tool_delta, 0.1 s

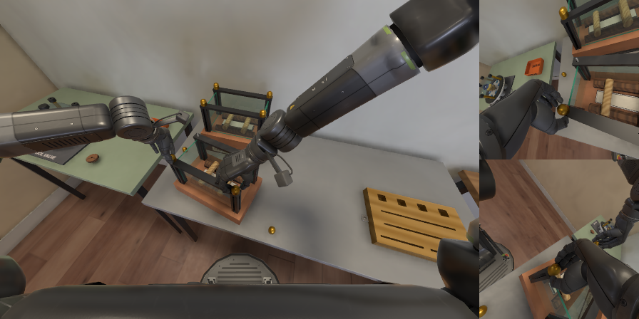R -12 435 238, 0 100 0, -99 0 -12, 31, tips 15 24 124, 21 69 125, 4 70 125, -13 70 122, -27 72 109. L -233 434 359, 5 98 -17, 27 -18 -95, 31, tips 15 -24 124, 21 -70 125, 4 -69 125, -12 -70 122, -28 -72 110. Base. Head 0 51. Camera 654, 0 78 62, 100 0 0

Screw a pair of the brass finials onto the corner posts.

R501500500500500461501t500499500i500501500m500500500r500500500l500500500 L500499500500506464501t500500500i500500500m500501500r500500500l500501500 B500500500 E500500
